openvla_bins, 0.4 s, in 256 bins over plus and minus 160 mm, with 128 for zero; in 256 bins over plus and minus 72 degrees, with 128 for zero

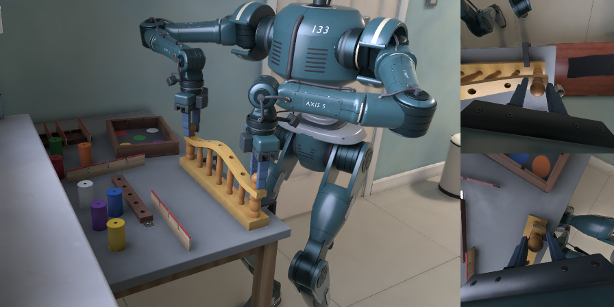R -115 -69 1300, -4 91 41, 47 -35 81, 36. L 64 59 1018, -4 90 43, 26 42 -87, 36. Base. Camera 586, 5 -91 -41

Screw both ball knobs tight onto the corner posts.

128 128 128 128 126 128 51 128 128 128 128 126 127 51 128 128 128
